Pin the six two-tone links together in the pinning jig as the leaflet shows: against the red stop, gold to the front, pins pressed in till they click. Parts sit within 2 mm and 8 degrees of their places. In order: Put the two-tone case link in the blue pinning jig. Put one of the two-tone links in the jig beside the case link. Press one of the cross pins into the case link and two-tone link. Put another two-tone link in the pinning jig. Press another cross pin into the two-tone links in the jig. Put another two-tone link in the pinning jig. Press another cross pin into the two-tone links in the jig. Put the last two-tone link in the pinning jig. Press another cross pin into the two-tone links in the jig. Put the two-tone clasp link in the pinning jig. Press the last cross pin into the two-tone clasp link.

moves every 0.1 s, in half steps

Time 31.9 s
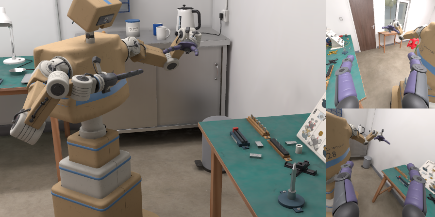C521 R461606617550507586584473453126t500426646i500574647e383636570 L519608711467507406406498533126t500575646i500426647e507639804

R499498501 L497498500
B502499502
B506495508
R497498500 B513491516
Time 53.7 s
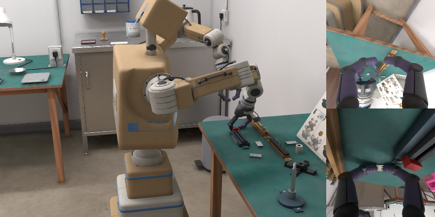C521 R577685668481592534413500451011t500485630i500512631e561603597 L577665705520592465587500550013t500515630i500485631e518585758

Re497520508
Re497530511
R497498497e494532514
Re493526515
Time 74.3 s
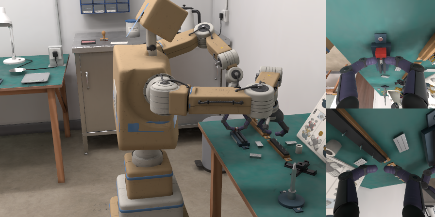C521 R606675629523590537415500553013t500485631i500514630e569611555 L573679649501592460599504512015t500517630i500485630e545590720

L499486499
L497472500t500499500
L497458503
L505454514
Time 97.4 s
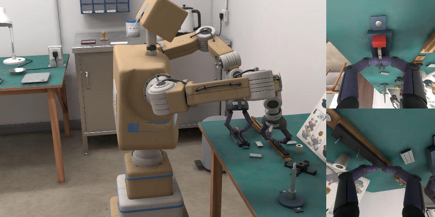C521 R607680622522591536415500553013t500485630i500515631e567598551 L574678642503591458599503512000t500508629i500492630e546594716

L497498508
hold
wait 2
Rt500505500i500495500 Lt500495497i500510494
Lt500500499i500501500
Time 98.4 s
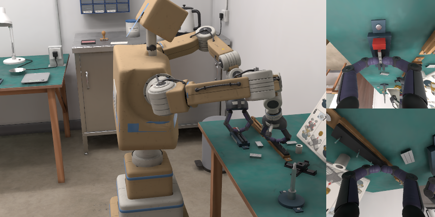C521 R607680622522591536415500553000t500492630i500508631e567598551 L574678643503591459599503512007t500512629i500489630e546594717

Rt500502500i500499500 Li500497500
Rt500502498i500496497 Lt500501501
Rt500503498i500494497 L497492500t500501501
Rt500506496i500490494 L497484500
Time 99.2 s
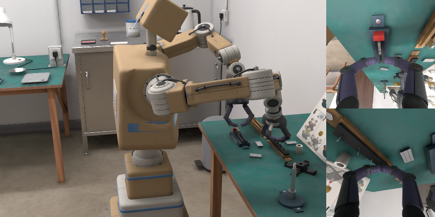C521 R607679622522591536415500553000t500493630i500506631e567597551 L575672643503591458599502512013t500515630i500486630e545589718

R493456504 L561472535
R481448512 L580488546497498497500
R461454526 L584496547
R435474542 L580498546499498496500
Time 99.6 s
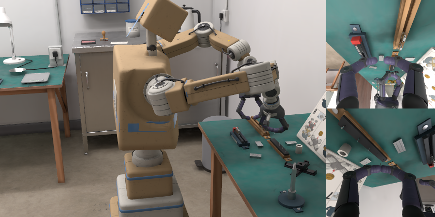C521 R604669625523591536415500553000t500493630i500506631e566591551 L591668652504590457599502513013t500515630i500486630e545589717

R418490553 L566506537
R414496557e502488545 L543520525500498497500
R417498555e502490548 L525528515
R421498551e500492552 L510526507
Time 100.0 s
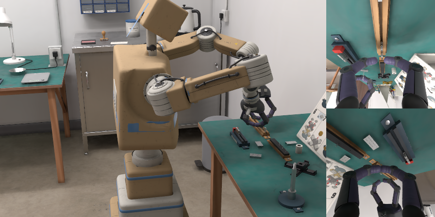C521 R587668636523591536415500553000t500493630i500506631e566588560 L602671658505590457599501514013t500515630i500486630e547594713

R431500544e499494548 L500520503
R444502537 L497514500
R458508526
R474514516
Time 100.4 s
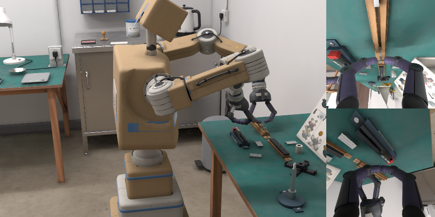C521 R575669644523591535415500553000t500493630i500506631e566587569 L603675658506590457599500514013t500515630i500486630e548596713

R487514507 L497498500
R493510501
R497506500
hold
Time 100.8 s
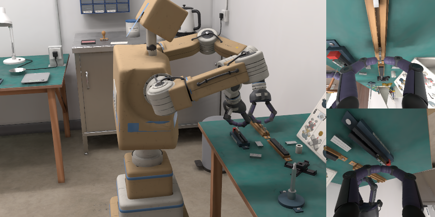C521 R573671645522591536415500553000t500493630i500506631e566589571 L603675658506590457599500514013t500515630i500486630e548596713

hold
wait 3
R497498497 L496498498
hold
L496496498
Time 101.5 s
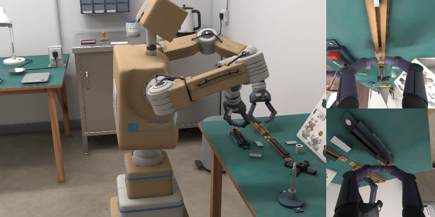C521 R573672645522591536415500553000t500493630i500506631e566589571 L603675658506590457599500514013t500515630i500486630e548596713

hold
hold
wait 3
R497500500501500499500 L497504500
R497502500503500497500 L497510500
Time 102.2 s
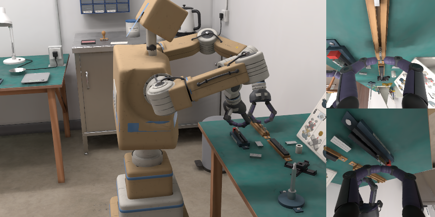C521 R573672645523591536415500553000t500493630i500506631e566590571 L602675658506590457599500514013t500515630i500486630e548596713

R499502499 L497514500
R499502499 L497512500
R497504500 L496510498
R497504500 L497506500
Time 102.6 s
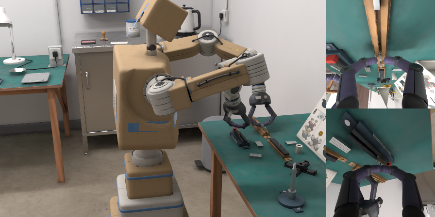C521 R574673645523590537415500553000t500493630i500506631e567591570 L602679658506590457599500514013t500515630i500486630e548598713

L497502500
hold
hold
hold
R497502500
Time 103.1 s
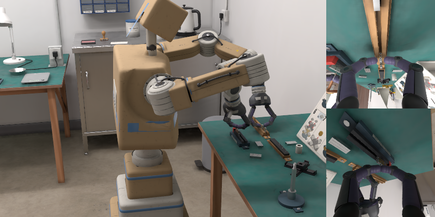C521 R573674645523590537415500553000t500493630i500506631e567591570 L602679658506590457599500514013t500515630i500486630e548598713

R497508500
R499512499
R499512499
hold
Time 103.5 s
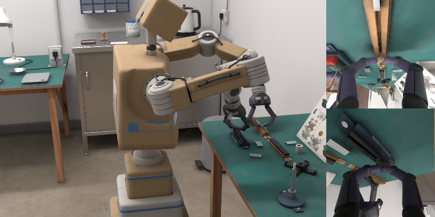C521 R574675645523590537415500553000t500493630i500506631e567592570 L602679658506590457599500514013t500515630i500486630e548598713

hold
R499502499
R499498499
hold
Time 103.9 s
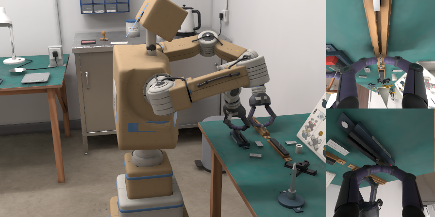C521 R574675645523590537415500553000t500493630i500506631e567592570 L602679658506590457599500514013t500515630i500486630e548599713

hold
hold
Rt500505497i500491495 Lt500495500i500505500
Rt500501499i500498499
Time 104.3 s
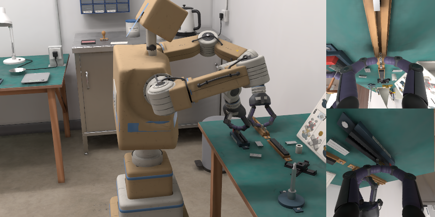C521 R574675645523590537415500553000t500493630i500506631e567592570 L602679658506590457599500514011t500514630i500486630e548598713

Rt500498500i500501500 Lt500495500
Rt500496500i500504500 Lt500496500i500505500
Rt500493501i500508500 Li500505500
R497498500t500490501i500508500 Lt500499498i500505497
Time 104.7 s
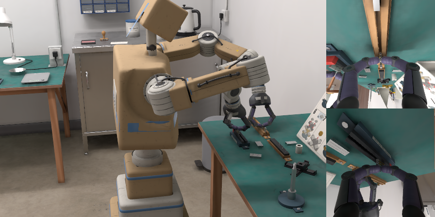C521 R574676645523590537415500553002t500490629i500509631e567592570 L602679658506590457599500514002t500509630i500491631e548598713

Rt500491501 Lt500495495i500511492
Rt500493501 Lt500490492i500517487
R499496499499500501500t500495501
R499486499494500503500t500498501 L497492500t500489494i500517489
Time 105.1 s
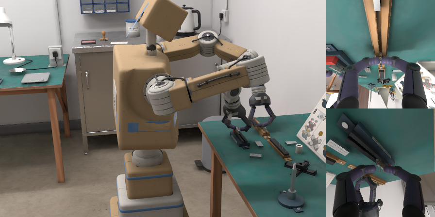C521 R574676645523590536415500553017t500481630i500514631e567592571 L602679658506590457599500514000t500509629i500492629e548599713

R499474501489500505500t500503500 L497488500
R496472504481500512500t500504500 L497482500
R494476506474500516500 L497480500i500518488
R490484512471500516500t500502500 L497478500
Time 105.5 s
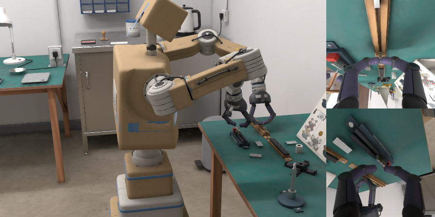C521 R573671645516596525415500553014t500484630i500514631e565587577 L602677658506590457599500514000t500509629i500492630e548597713

R487492515474500516500 L497478500
R488498511479500512500 L496478501
R491504505486500508500 L496482498
R496510501 L496488498
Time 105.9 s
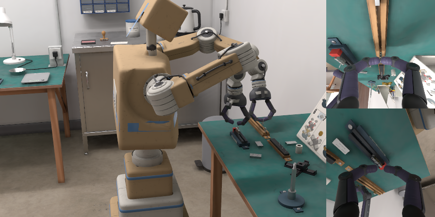C521 R571671647506599510415500553013t500485630i500514631e561586589 L602673658506590457599500514000t500509629i500492630e547595713

R499514499 L497492497
R499514499
R499514499
R499514499
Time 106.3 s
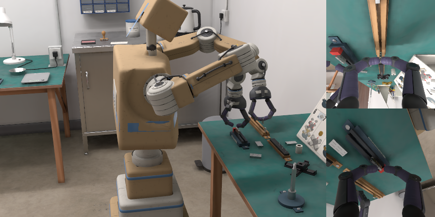C521 R571674647506599509415500553012t500486629i500514631e561588590 L602672658506590457599500514000t500509629i500492630e547594713

R496516498t500499501
R496518498t500498502
R496518501t500497504
hold
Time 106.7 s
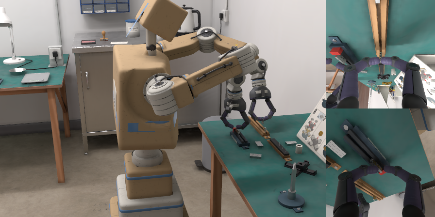C521 R571676647506599509415501553011t500487627i500514631e561589591 L602672658506590457599500514000t500509629i500492630e547594713

Rt500496505
Rt500496505 L497496500
Rt500496505
R499506499t500496505
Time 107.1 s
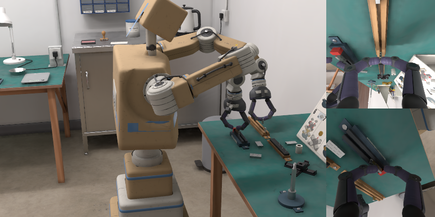C521 R571676648506599509415501553012t500486628i500514631e561589591 L602672658506590457599500514000t500509629i500492630e547594713

hold
R497504497t500495506
R497496497
R500484497 L496496498
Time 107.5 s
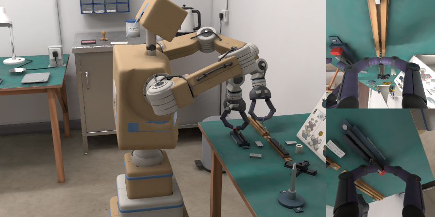C521 R571676648506599509415501553012t500486630i500514631e561589591 L602672658506590457599500514000t500509629i500492630e547594713

R506470492 L493490496
R516462482503500500500t500499501e499474479 L485486490
R535470464507500496500t500502497 L472486480
R554484446512500492500t500503496 L458492471
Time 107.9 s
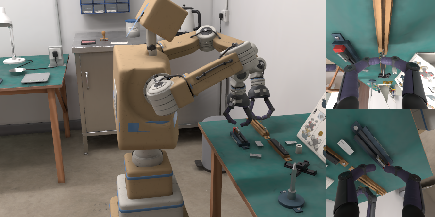C521 R574670645507599510415500553016t500482634i500514631e562585585 L601671657506590457599500514000t500509629i500492630e547593714

R571492432516500490500 L446496461e496490510
R577496427519500491500 L437498452e496488507
R580498424520500489500 L430496447
R577498427519500488500 L430498450
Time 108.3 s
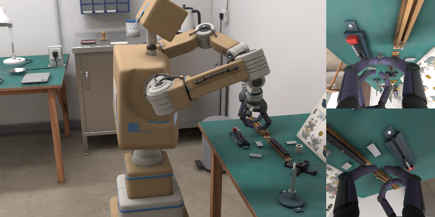C521 R591669630514596523415499553013t500485630i500514631e566587564 L588670647506590457599500514000t500509629i500492630e545590716

R571498432517500486500 L439498456
R559500443514500489500 L450498465
R551506452512500492500 L461500474
R536512465509500495500 L472504482
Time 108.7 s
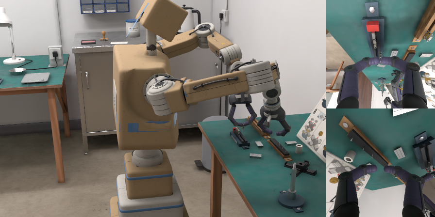C521 R604670618520592533415500553013t500485630i500514631e565591547 L578670639506590457599500514000t500509629i500492630e546590715

R523518481 L482506490
R509522492 L490504496
R501516499 L494502500
R499510501
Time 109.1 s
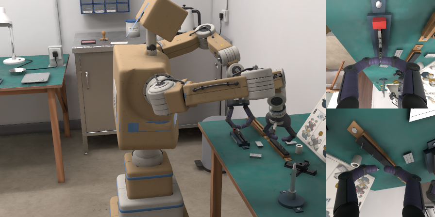C521 R608674614522591535415500553013t500485630i500514631e565595545 L575672637506590457599500514000t500509629i500492630e546591714

hold
hold
hold
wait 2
L500496503
